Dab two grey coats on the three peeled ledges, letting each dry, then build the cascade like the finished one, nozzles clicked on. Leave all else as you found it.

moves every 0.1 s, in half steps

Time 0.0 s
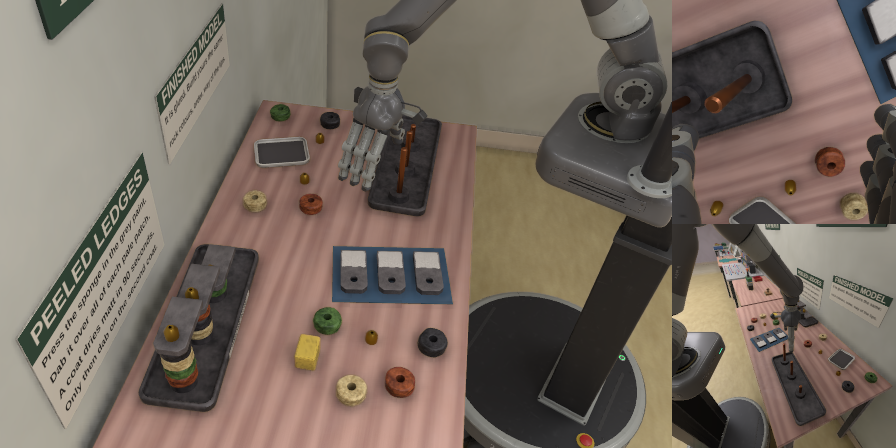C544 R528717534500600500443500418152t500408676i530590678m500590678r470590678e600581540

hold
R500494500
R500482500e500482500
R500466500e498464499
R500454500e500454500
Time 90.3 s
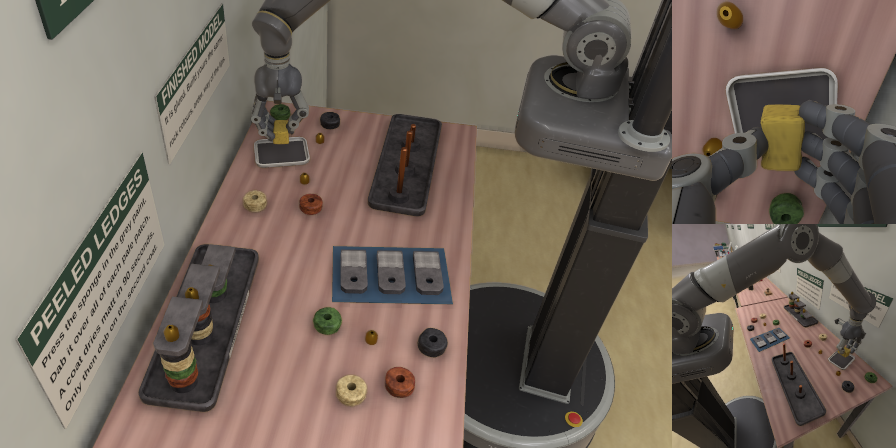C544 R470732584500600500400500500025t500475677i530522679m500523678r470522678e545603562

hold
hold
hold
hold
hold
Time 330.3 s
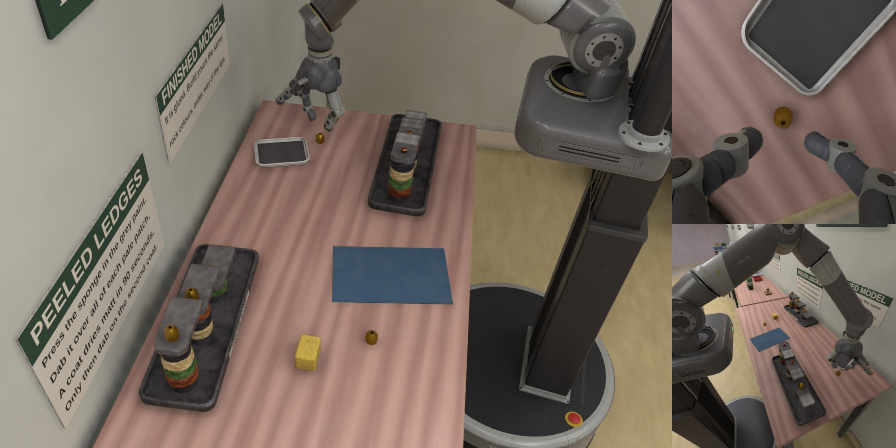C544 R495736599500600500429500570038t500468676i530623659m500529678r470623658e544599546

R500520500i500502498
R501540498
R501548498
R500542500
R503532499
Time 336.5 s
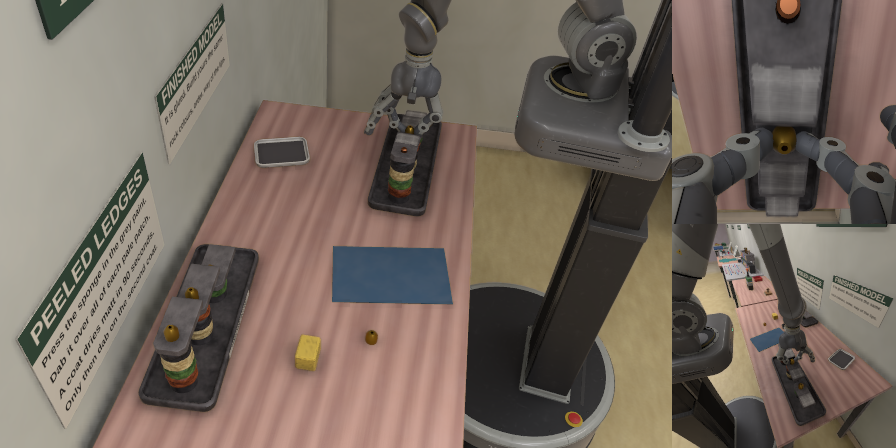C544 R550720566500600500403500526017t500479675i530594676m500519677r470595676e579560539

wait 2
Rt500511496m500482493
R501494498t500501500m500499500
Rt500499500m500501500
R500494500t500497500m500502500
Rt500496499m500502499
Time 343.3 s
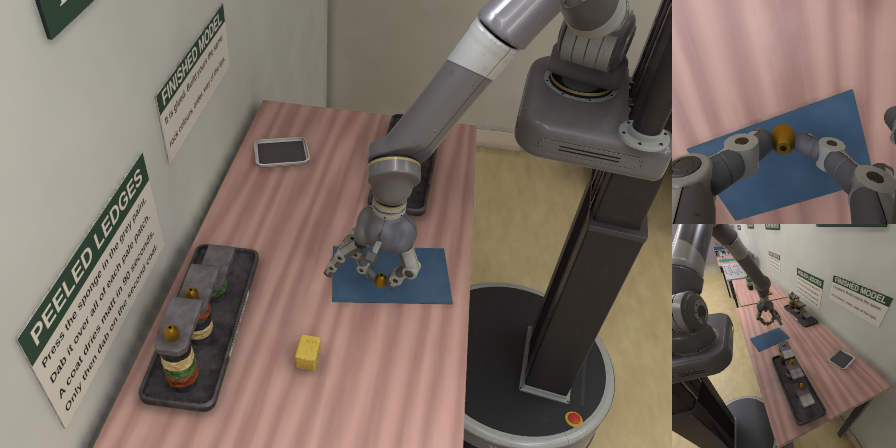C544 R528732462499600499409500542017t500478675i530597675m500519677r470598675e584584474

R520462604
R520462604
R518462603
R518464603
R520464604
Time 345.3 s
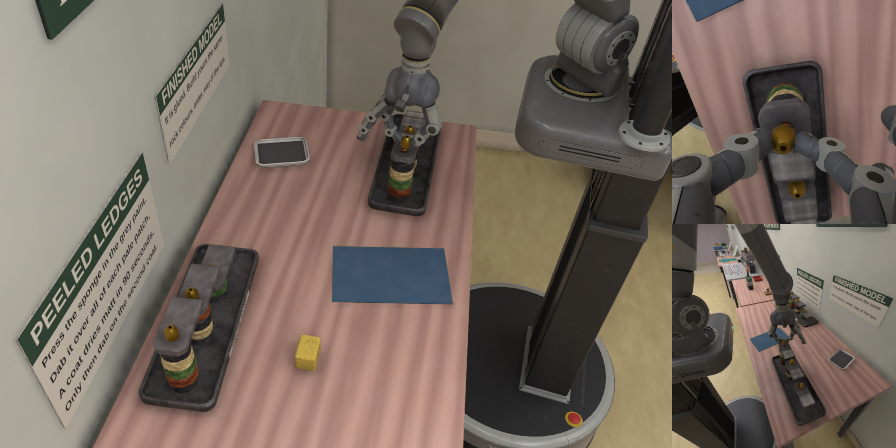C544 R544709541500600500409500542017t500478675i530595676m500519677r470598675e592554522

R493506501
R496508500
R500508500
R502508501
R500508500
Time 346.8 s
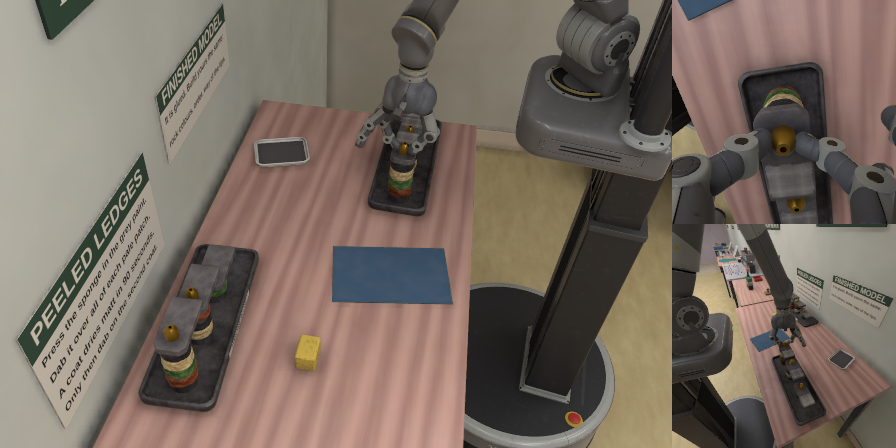C544 R544714541500600500409500542017t500478674i530595676m500518676r470598675e586557522

hold
R498508499
R498504499
R497498501
R498494499
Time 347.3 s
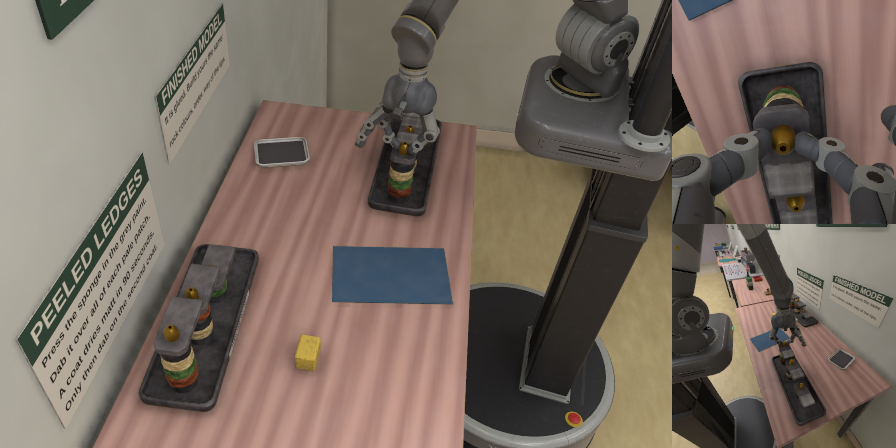C544 R544713541500600500409500542017t500478675i530595676m500518677r470598675e587557522

hold
hold
R499494502t500516494m500476489r500499500
Rt500505498m500491497
R498494499t500499500m500501500r500501500
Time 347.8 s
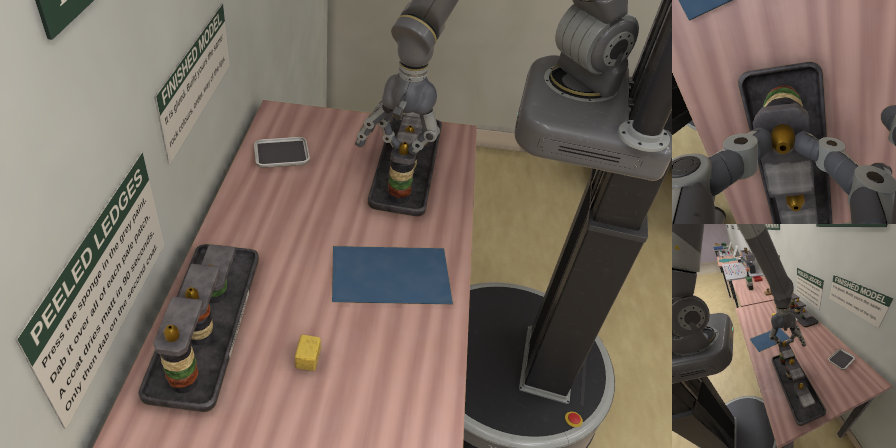C544 R544713541500600500409500542019t500477675i530595676m500519677r470597675e587557522

Rt500498500m500502500r500501500
R500494500t500498500m500503500
R500492500t500497500m500504500
R502472501t500487500i500514493m500513500r500513492
R502448501t500479500i500517491m500521500r500519488
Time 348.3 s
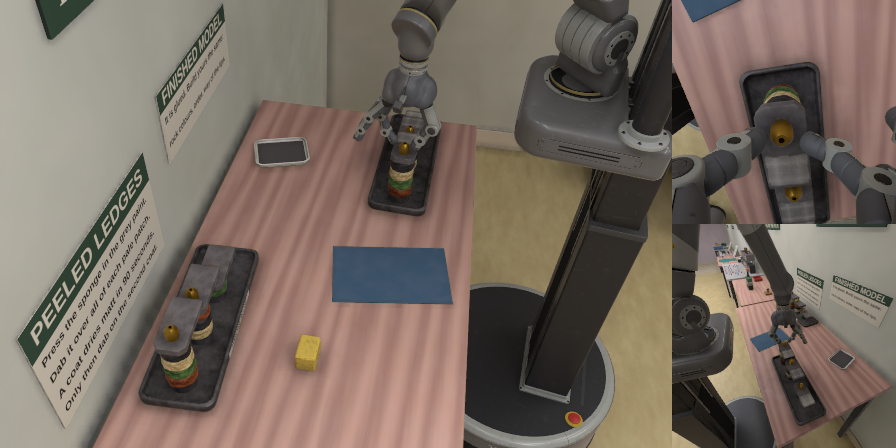C544 R543708541500600500409500542037t500468675i530602673m500529677r470605672e590555522

R502422501t500474500i500516490m500526500r500519487
R500404500i500516489m500520500r500512491
R500402500t500488500i500513491r500508493
R502414501i500509493r500506495
R499450502
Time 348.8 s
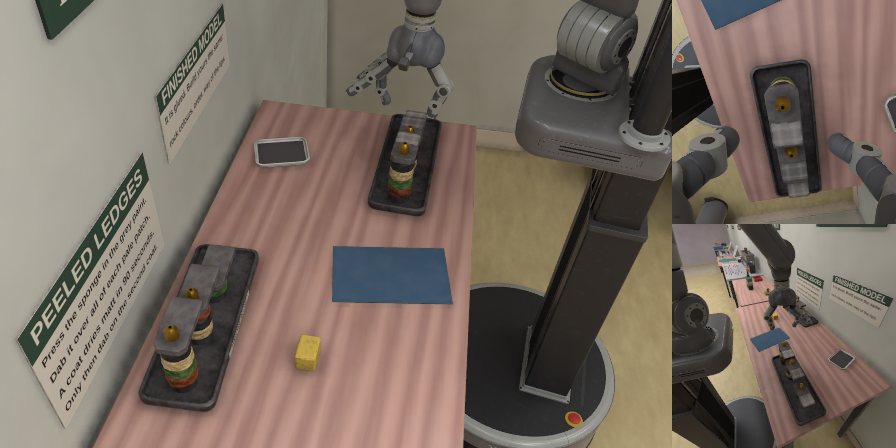C544 R544684541499600500409499542083t500446676i530622659m500552678r470624658e614547532

Ri500503497
R498500499
hold
Ri500504497
hold
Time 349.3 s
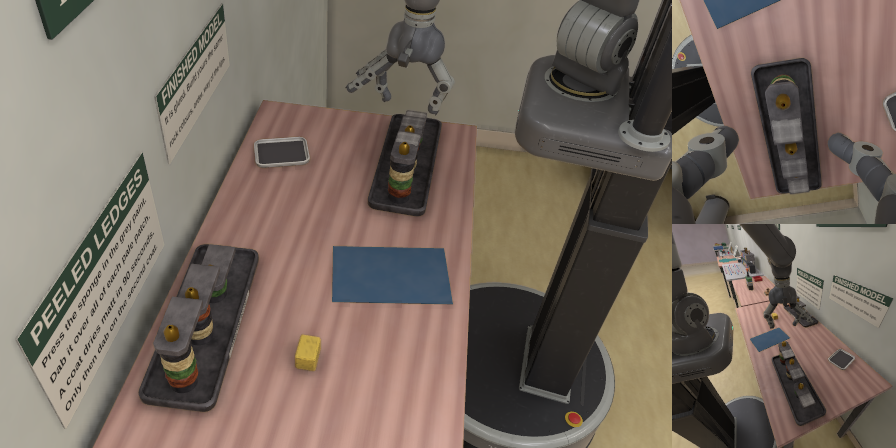C544 R544683541500600500409500542083t500445676i530624658m500552678r470625657e615547533

Ri500502498
hold
hold
hold
hold
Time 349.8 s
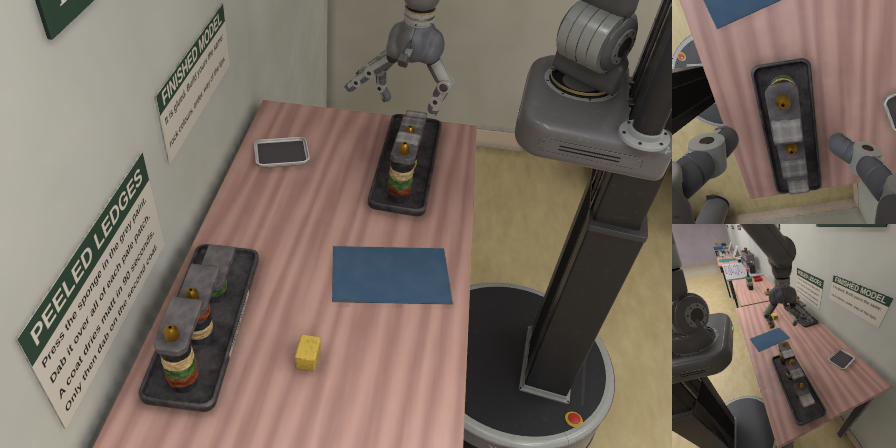C544 R543684541500600500409500542083t500445676i530625657m500552678r470625657e615547533

hold
hold
hold
hold
hold
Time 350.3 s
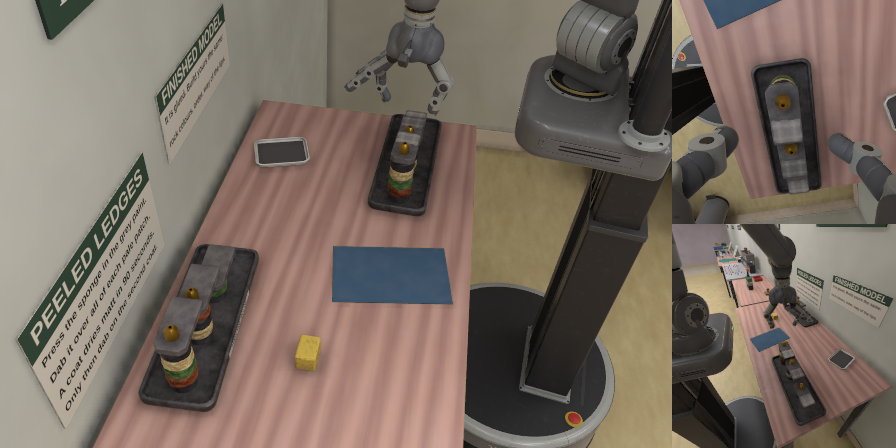C544 R543684541500600500409500542083t500445676i530625657m500552678r470625657e615547533

done
